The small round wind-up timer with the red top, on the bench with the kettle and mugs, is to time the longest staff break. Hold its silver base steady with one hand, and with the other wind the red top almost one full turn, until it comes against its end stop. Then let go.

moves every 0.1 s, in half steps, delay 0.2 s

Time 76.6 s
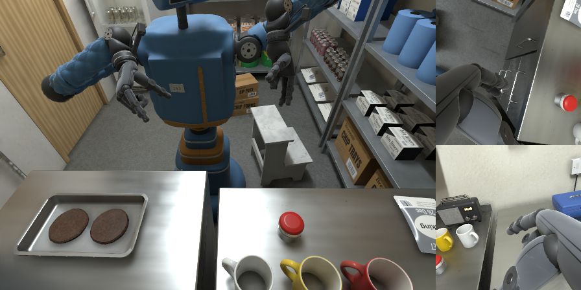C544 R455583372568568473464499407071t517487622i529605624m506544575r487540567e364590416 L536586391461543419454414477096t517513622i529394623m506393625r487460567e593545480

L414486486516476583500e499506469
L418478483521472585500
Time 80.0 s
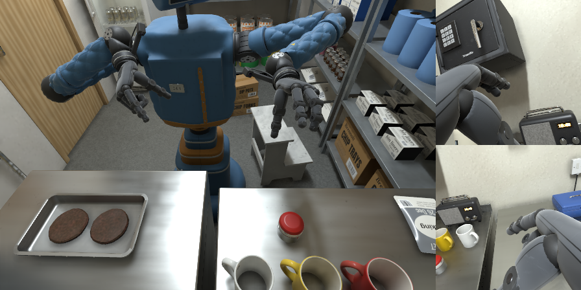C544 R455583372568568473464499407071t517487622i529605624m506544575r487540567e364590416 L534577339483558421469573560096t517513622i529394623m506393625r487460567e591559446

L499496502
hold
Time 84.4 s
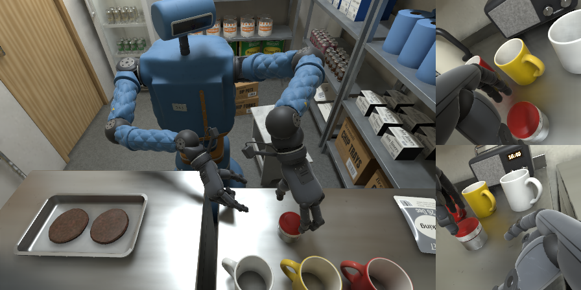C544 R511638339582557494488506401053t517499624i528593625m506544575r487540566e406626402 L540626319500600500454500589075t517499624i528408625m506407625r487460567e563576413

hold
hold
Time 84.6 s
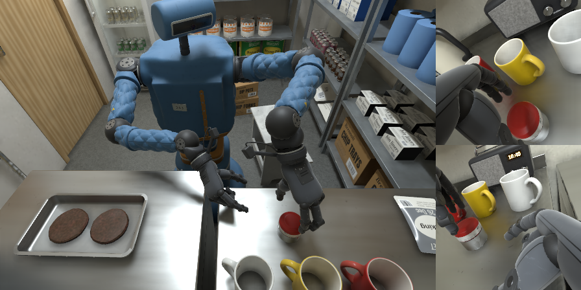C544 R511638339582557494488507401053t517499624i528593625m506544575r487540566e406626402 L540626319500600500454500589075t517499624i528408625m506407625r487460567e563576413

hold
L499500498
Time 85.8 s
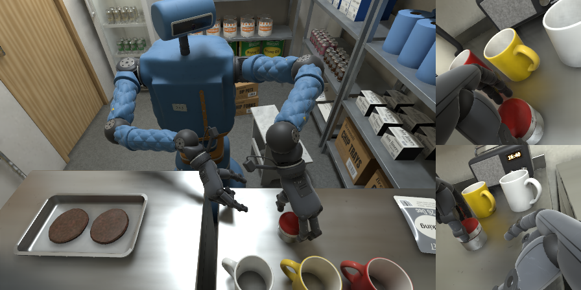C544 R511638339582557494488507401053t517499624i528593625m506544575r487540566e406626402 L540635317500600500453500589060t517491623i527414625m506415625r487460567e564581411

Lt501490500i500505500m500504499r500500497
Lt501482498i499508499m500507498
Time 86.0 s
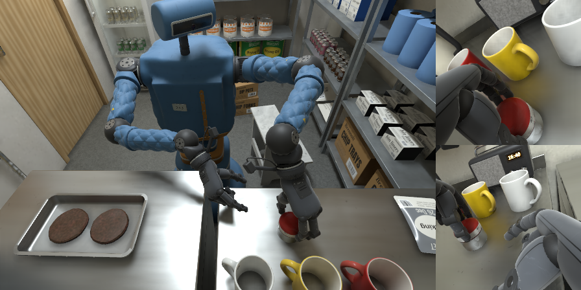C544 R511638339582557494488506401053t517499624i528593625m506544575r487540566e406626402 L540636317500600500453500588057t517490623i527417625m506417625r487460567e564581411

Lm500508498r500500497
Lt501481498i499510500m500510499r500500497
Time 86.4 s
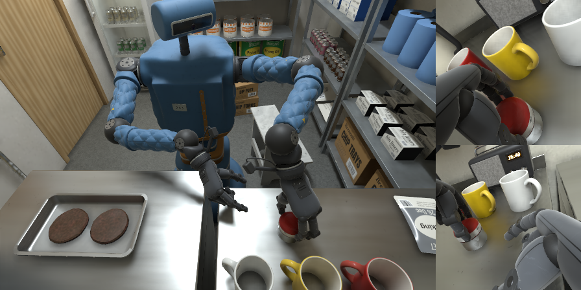C544 R510638339582557494488507401053t517499624i528593625m506544575r487540566e406626402 L540636317500600500453500588055t516488623i527417624m506417624r487460563e563582411

L499496502t502481498i499510499m500510498r500500497
L497492505
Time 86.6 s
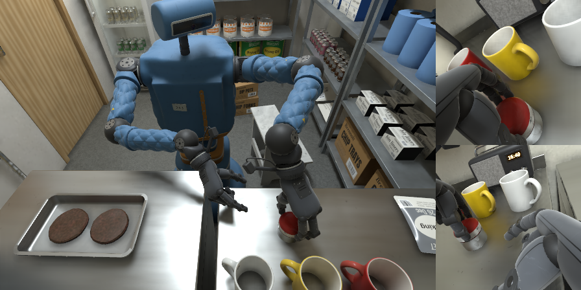C544 R510638339582557494488507401053t517499624i528593625m506544575r487540566e406626402 L540636317500600500453500588055t516488624i527418625m506417625r487460561e563582411

L493484512500496500500r500499498
L488478522500490500500
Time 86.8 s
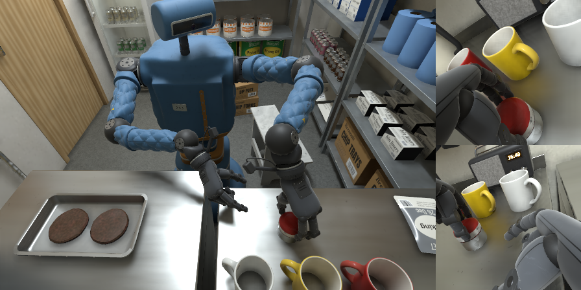C544 R511638339582557494488507401053t517499624i528593625m506544575r487540566e406626402 L540636317500600500453500588055t516489624i527418625m506418625r487460559e563581411

L481478535500484500500
L476484545500480500500r500499499
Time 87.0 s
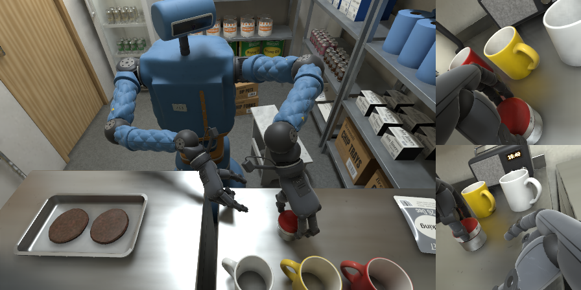C544 R511638339582557494488507401053t517499624i528593625m506544575r487540566e406626402 L539634319500600500449500586055t516489624i527418625m506418624r487459558e563580412

L472492552500476500500
L469498555500474500500
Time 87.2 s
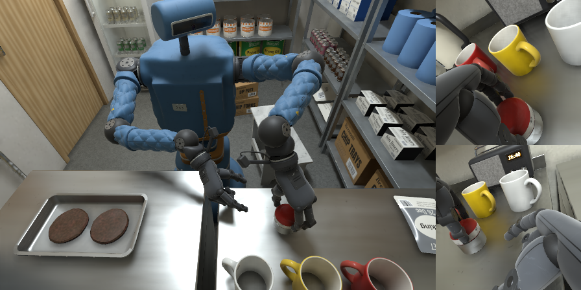C544 R511638339582557494488507401053t517499624i528593625m506544575r487540566e406626402 L537633322500600500445500583055t516489624i527418625m506418624r487459558e563578412

L470502553500476500500e493496498
L474504545502480499500e496508493
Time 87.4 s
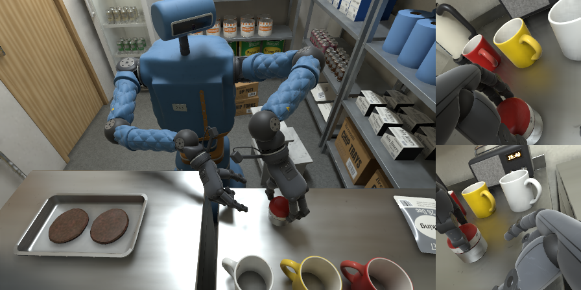C544 R511638339582557494488507401053t517499624i528593625m506544575r487540566e406626402 L533633329500600500435500576055t516489624i527418625m506418624r487458557e563575414

L481508533502484499500
L486508523502490499500
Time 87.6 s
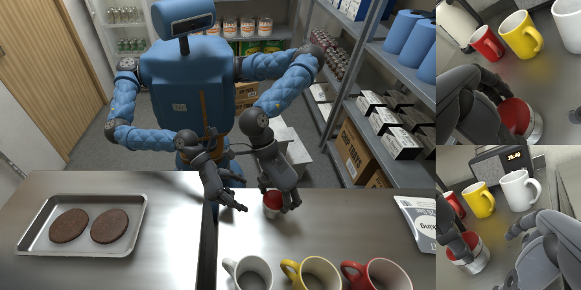C544 R510638339582557494488507401053t517499624i528593625m506544575r487540566e406626402 L531633333500600499430500572055t516489624i527418625m506418624r487458557e563575414

L491506513
L495502506500498500500
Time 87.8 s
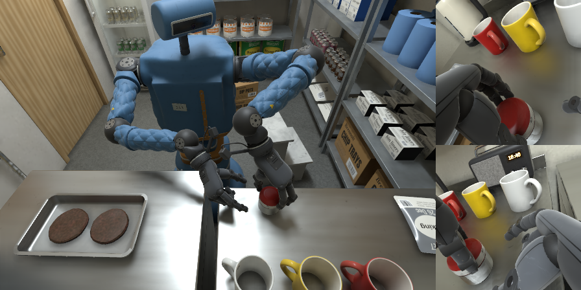C544 R511638339582557494488507401053t517499624i528593625m506544575r487540566e406626402 L529635337500600500426500567055t516489624i527418625m506418624r487458557e563575413

hold
L499498502
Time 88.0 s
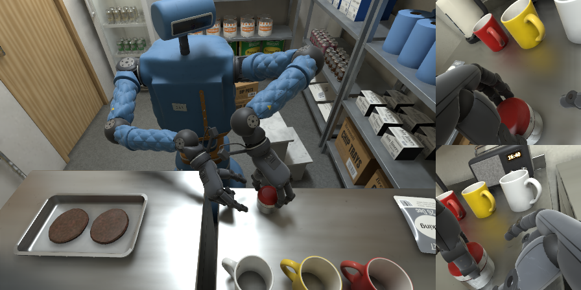C544 R511638339582557494488507401053t517499624i528593625m506544575r487540566e406626402 L529636337500600500426500567055t516489624i527418625m506418624r487458557e563575413

hold
hold
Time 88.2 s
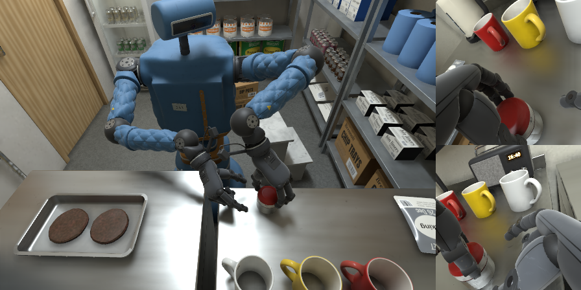C544 R511638339582557494488507401053t517499624i528593625m506544575r487540566e406626402 L529636337500600500425500567055t516489624i527418625m506418624r487458557e563575413

R505502503 Lt501490500i500505500m500505500
R513506502e512492498 Lt500499500i500500501m500500501
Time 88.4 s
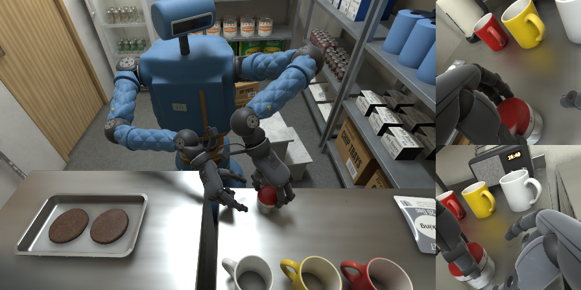C544 R510638339582557494488507401053t517499624i528593625m506544575r487540566e406626402 L529636337500600500426500567055t516489624i527418625m506418624r487458557e563575413

R521510502e518482499 Lt500501500i500499500m500499500
R527510500e527480498 L499496502t500501500i500499500m500499500
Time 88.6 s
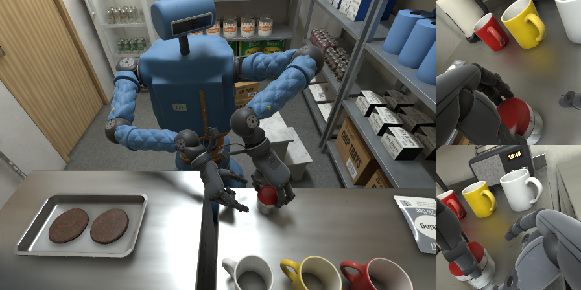C544 R512639339582557494488507401053t517499624i528593625m506544575r487540566e406626402 L529636337500600500425500567056t516489624i527418625m506417625r487458557e563575413

R534512502e536480502 L497494503t500502500i500498500m500498500
R535514500t500501500e540480502 L497490503t500502500i500497500m500497500
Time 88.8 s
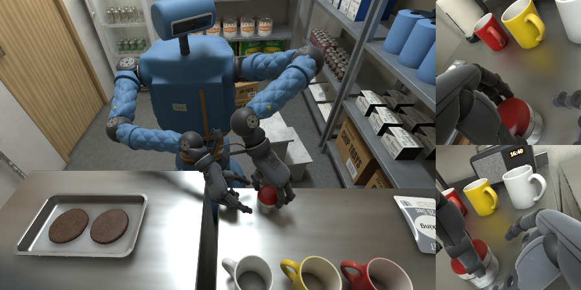C544 R515641339582557494488507401053t517499624i528593625m506544575r487540566e410623402 L529636337500600500426500567058t516491624i527416625m506416625r487458557e563575413

R535510500t500505501i500495501m500500499e541478504 L497488503t500503500i500496500m500496500
R529508500t500502500i500498500e539480505 L499490502i500498500m500498500r500501502
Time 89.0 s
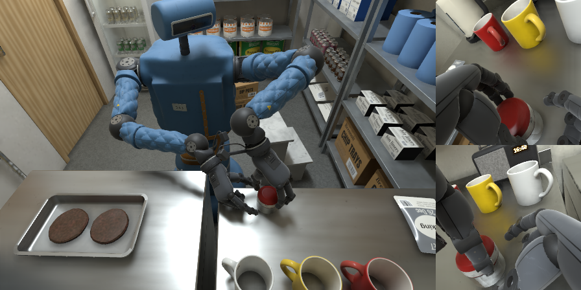C544 R520643339582557494488507401053t517500624i528593625m506544575r487540566e414621402 L529635337500600500426500567061t516492624i527415625m506415625r487458557e563575413

R521502500t500504500i500496500 L499492502r500501505
R513498502 Lr500501505
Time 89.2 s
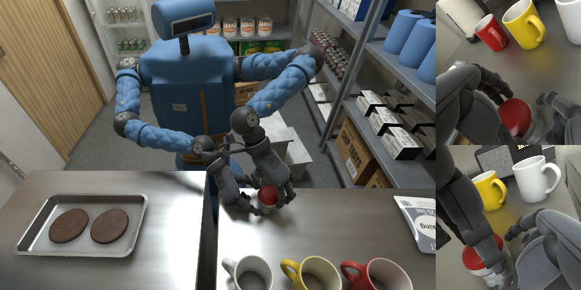C544 R523644338582557494488507401049t517502624i527590626m506544575r487540566e418618402 L529634337500600500426500567065t516494624i527413625m506412625r487458558e563575414

R505498503502500499500t500509500i500492500 Lr500501506
R501498502t500501500i500499500m500500501 Lr500501505
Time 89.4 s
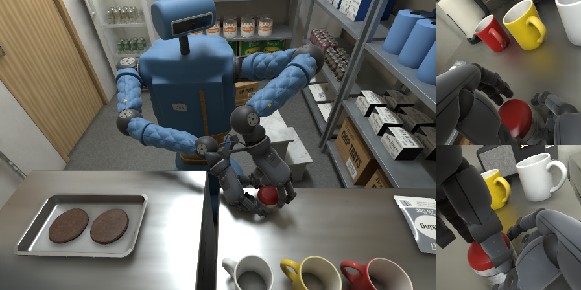C544 R525644338582557494488507401046t517504624i527589625m506544574r487540566e420618403 L529634337500600500426500567065t516494624i527413625m506412625r487459561e563575414

Rt500507500i500493500m500500499
Rt499500500i500501500m500500501 Lt501498500m500503500r500500502
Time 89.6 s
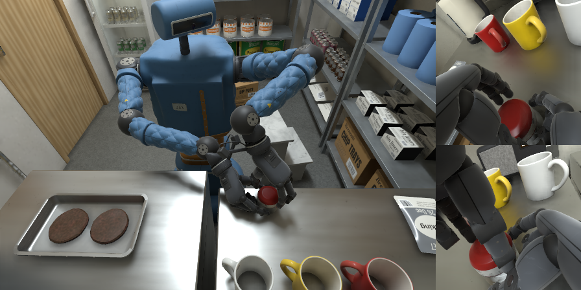C544 R526644338582557494488508401040t517508624i527585625m506544575r487540566e420618403 L529634337500600500426500567065t516494624i527413625m506412625r487460565e563575414

Rt499502500 Lt501496500i499506500m500505500
Rt500503500i499495500m500499500 Li499508500m500505500
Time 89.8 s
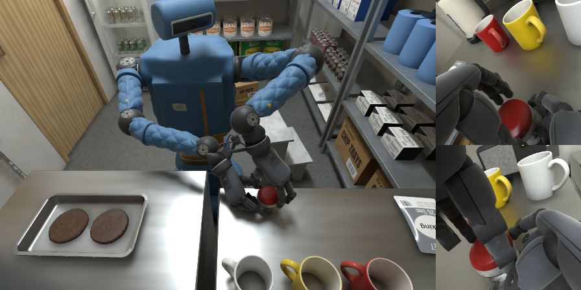C544 R526644338582557494488507401039t517509624i527584625m506544574r487540566e420618403 L529634337500600500426500567065t516494624i527413625m506413625r487460566e563575414

Rt501516499i498481498m500500497r500500498 Lt500496500i500503500m500505500
Rt502528496i498470494r500500497 Lt500496500i500499500
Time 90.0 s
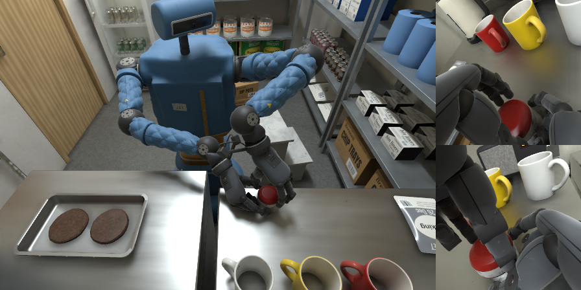C544 R526644338582557494488507401039t516509624i527585625m506544575r487540566e420618403 L529634337500600500426500567059t517492624i527416625m506416625r487460567e563575414

Rt503532494i498469493m500500497r500500497 Lt500501500i500500499m500501500
Rt503534493i497468492m500500497r500500497 Lt500494500i500504499m500503499r500500499
